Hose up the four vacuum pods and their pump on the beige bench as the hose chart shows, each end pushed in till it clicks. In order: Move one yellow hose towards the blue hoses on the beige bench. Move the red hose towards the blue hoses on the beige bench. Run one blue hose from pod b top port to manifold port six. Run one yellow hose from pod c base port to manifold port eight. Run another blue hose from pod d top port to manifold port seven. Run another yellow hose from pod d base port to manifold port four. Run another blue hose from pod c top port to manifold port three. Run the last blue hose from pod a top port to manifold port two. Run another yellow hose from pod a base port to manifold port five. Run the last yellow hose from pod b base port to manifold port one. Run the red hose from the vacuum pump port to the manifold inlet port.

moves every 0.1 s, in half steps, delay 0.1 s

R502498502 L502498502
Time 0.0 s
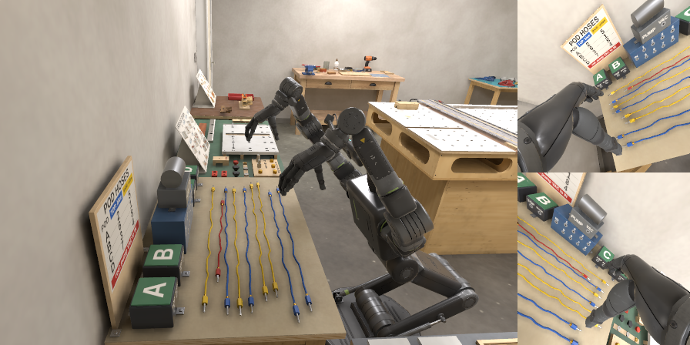C525 R508616572500600500401500484096t515488623i521606624m504606625r487607622l472604602e564619627 L534610458500600500599500516096t515512623i521394624m504394625r487393622l472396602e603620437

Lm500502500
Li498500500m500519499r500511501l500502501
Li496500500m500544485r500542494l502524507
Li495500500m502555462r502564467l506554496
Lm502542456r503552448l507562468
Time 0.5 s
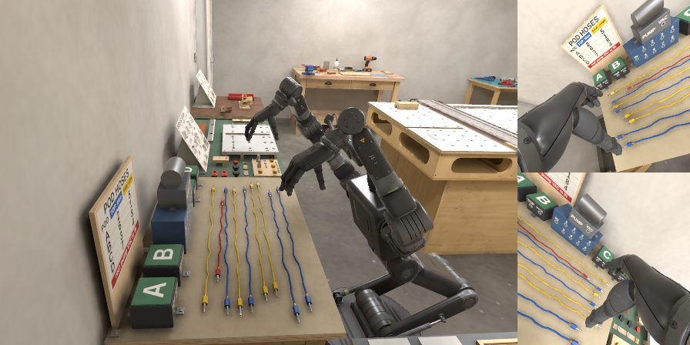C525 R508616573500600500401500484096t515488623i521606624m504606625r487607622l472604602e564619627 L534610459500600500599500516086t515512623i518395624m504427618r487422620l473410608e603620437

Li498500500m502519468r502523455l504538454
Lm501505487r501503476l502512463
Lm500501494l500500484
Lm500500495r500500497l501500495
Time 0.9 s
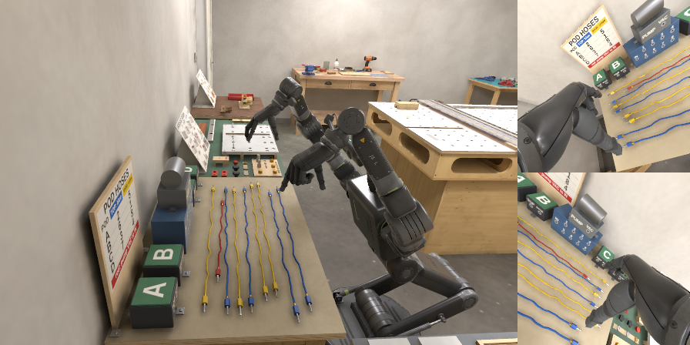C525 R508616573500600500401500484096t515488623i521606624m504606625r487607622l472604602e564619627 L534610459500600500599500516071t515512623i516395624m506457579r490460569l478461563e603620437

Rm500498500 Lr500500498
Ri498500500m500481499r500489501l500498501
Ri496500500m500456485r500458494l502476507 Ll500500499
Ri495500500m502444462r502436467l506446496
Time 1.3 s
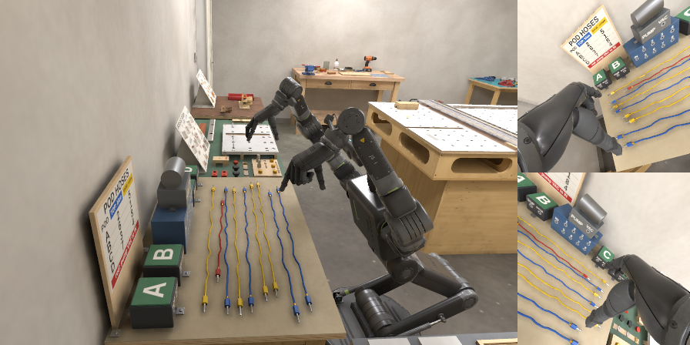C525 R508616573500600500401500484096t515488623i520606624m504595625r487600622l472603603e564619627 L534610459500600500599500516072t515512623i516395624m506457574r490460567l479461560e603620437

Rm502458456r503448447l507438468
Ri498500500m502482468r502476456l504462454
Rl502488462
Rm500499494l500500484
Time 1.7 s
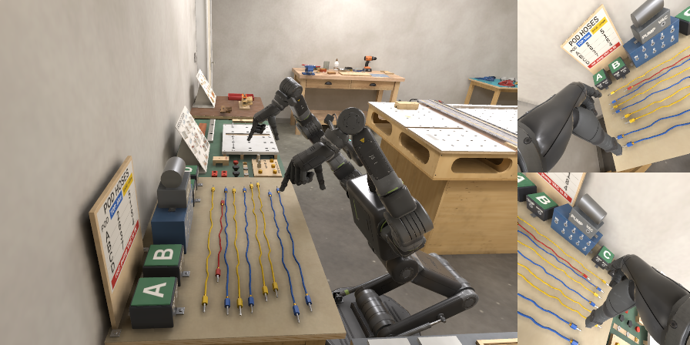C525 R508616573500600500401500484071t515488623i516604624m506544580r490539572l478538570e564619627 L534610459500600500599500516072t515512623i516395624m506457574r490460566l479461560e603620437

Rm500500496r500501495l501500494
R504494500r500500498l500500498 L504494500
R506486501m500500498r500500498e500492498 L506486501e492496501
R508474501500500502500r500500498e500484498 L508474503500500502500e490490501
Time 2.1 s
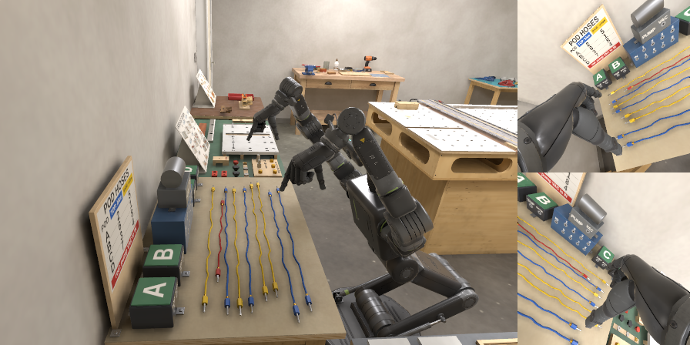C525 R508616573500600500401500484072t515488623i516605624m506544575r490540568l479539560e564619627 L534610458500600500599500516072t515512623i516395624m506457574r490460566l479461560e603620437

R508464503r500500498e504472498 L510464503e492480503
R508460503e506464497 L508458503e493470505
R506452501e511456495 L506452501e495462507
R504446500e511448491 L504446500e497454512
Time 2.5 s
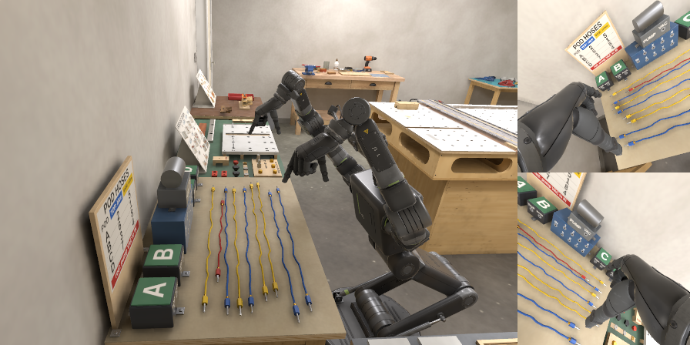C525 R510609573499600500401499484072t515488623i516605624m506544574r490540566l478539560e565613627 L536603459499600500599501516072t515512623i516395624m506457574r490460566l479461560e602616437

R502440500500500502500e514446487 L504440500500500502500e498450516
R502444500e514450487 L502444502e498452516
R502450502e511452491 L500450502e500456514
R502454502e511454493 L500454502e501458510
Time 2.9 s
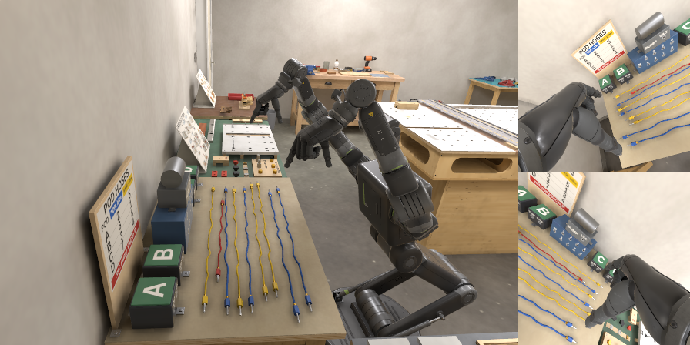C525 R510597573499600500401499484072t515488623i516605624m506544574r490540566l478539560e568603625 L536591459499600500599501516072t515512623i516395624m506457574r490460566l479461560e602607440

R502454502e511452493 L502452502e503454510
R502452500e511452491 L504452502e503454510
R502456502e511454493 L502456500e503456508
R502458500e511456495 L500458500e503458508
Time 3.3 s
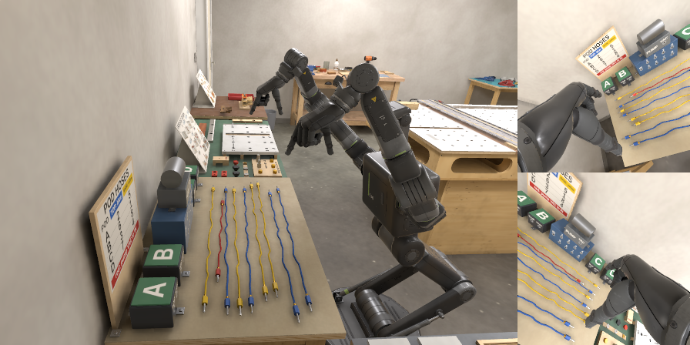C525 R510588573499600500401499484072t515488623i516605624m506544574r490540566l478539560e570593624 L536582459499600500599501516072t515512623i516395624m506457574r490460566l479461560e602598442

R500456502e509454493 L500456500e503456512
R500454500e509454491 L502454502e503456512
R502456500e509456491 L502456502e501458512
R502462500e507460495 L502460500e501462508
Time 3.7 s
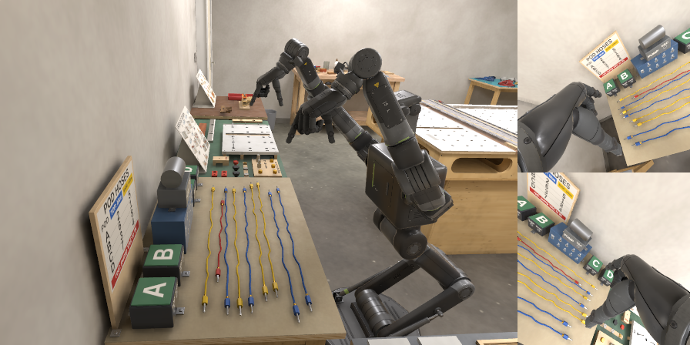C525 R510580573499600500401499484072t515488623i516605624m506544574r490540566l478539560e573584622 L536574459499600500599501516072t515512623i516395624m506457574r490460566l479461560e603589444

R500460502e507460495 L500460500e501462508
R500458502e507458495 L500460502e501460508
R502456502e507456491 L500456502e501456512
R502460500e507458493 L502460502e501460510
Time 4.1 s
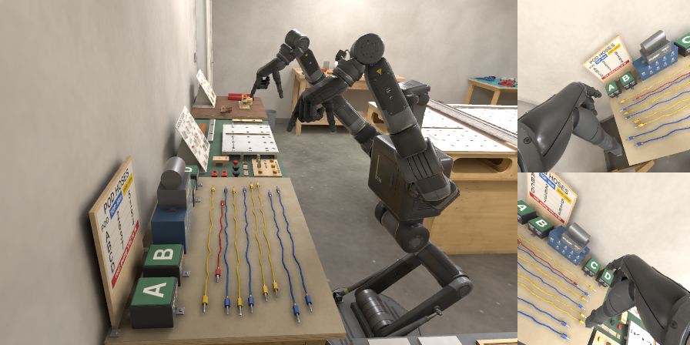C525 R509572573499600500401499484072t515488623i516605624m506544574r490540566l478539560e574576621 L535566459499600500599501516072t515512623i516395624m506457574r490460566l479461560e604581446

R502462500e505460493 L502460502500500498500e499460510
R500458500500500498500e505458493 L502458500e499458510
R500454502e505454493 L500454500e499456510
R500452502e507452493 L500450502e499454510
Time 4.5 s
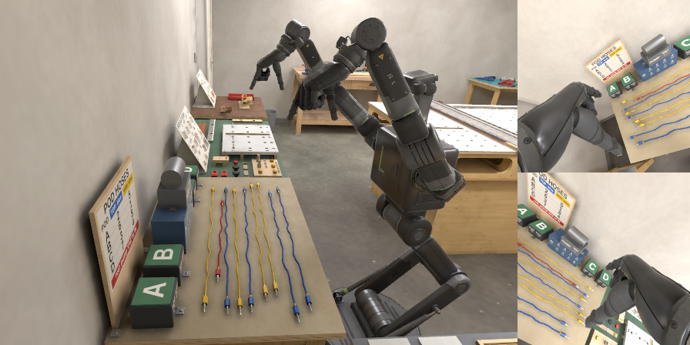C525 R509563573500600500401500484072t515488623i516605624m506544574r490540566l478539560e576565619 L535557459500600500599500516072t515512623i516395624m506457574r490460566l479461560e604570448

R502450502e507452493 L500452500e499454510
R500454500e505454494 L502454500e499456508
R500454500e503456494 L500454500e497458508
R500454500e502454496 L500454502e495458509
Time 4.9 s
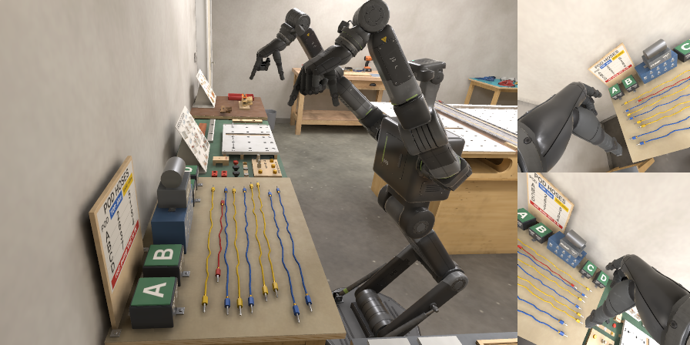C525 R509555572500600500401500484072t515488623i516605624m506544574r490540566l478539560e577558618 L535549458500600500599500516072t515512623i516395624m506457574r490460566l479461560e604564450

R502454502e502454496 L500454502e495458509
R502458502e502458498 L502458502e495460507
R502460502e500460498 L502458502e495464506
R502466502e498464502 L502466502e492470501
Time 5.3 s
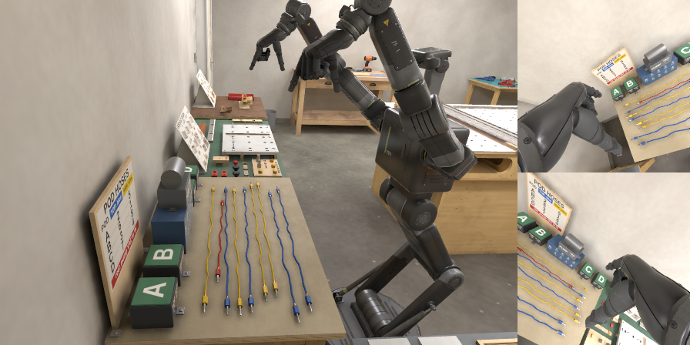C525 R508546572500600500401500484072t515488623i516605624m506544574r490540566l478539560e577549617 L534540459500600500599500516072t515512623i516395624m506457574r490460566l479461560e603555451

R502472502e495470507 L502472500e490478497
R502482500e496480504 L502482500e490488501
Re498492500 Le490496503
hold
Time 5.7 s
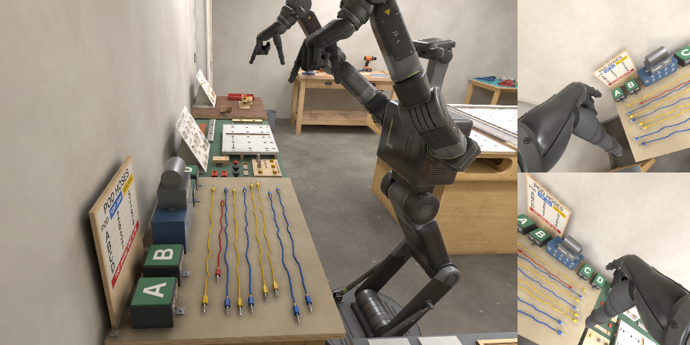C525 R508542572500600500401500484072t515488623i516605624m506544574r490540566l478539560e577543618 L534536458500600500599500516072t515512623i516395624m506457574r490460566l479461560e601551451

R504496502
hold
hold
hold
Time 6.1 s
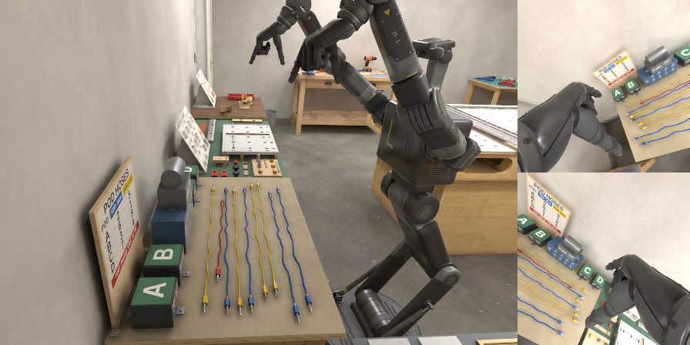C525 R508542572500600500401500484072t515488623i516605624m506544574r490540566l478539560e577543618 L534536458500600500599500516072t515512623i516395624m506457574r490460566l479461560e601551451

B502500500
B509501498
B520503496
B530504494
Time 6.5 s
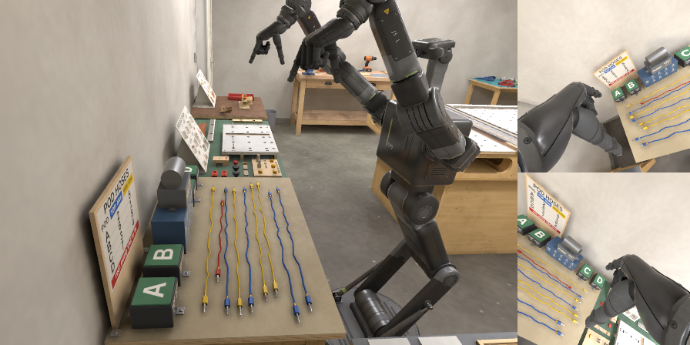C525 R507541573499600500401499484072t515488623i516605624m506544574r490540566l478539560e575543618 L533535459499600500599501516072t515512623i516395624m506457574r490460566l479461560e599551451

R486502496500500498500 L486504496500500498500 B538505493
B546506492
B551507491
R502498500 B555507490
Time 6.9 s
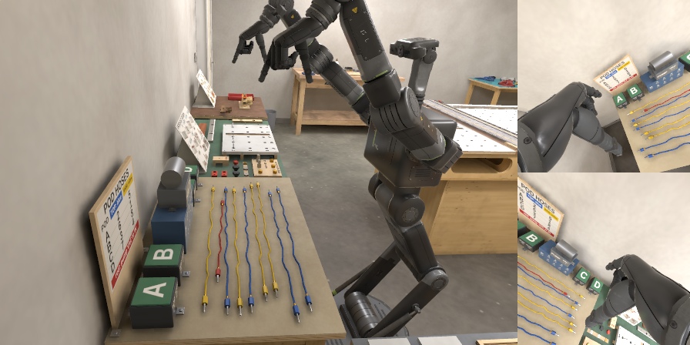C525 R490542570500600500401500486072t515488623i516605624m506544574r490540566l478539560e562543614 L513536456500600500599500514072t515512623i516395624m506457574r490460566l479461560e582551448

B555507490
B554507490
B549506491
B545505492
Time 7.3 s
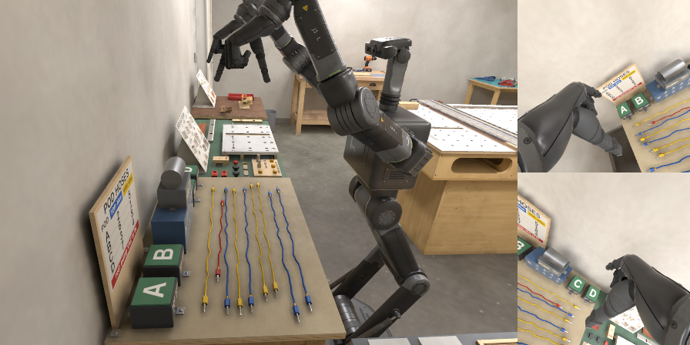C525 R467542568500600500401500489072t515488623i516605624m506544574r490540566l478539560e542543611 L487536453500600500599500511072t515512623i516395624m506457574r490460566l479461560e557551443

B538505493
B530504495
B520503497
B510501498
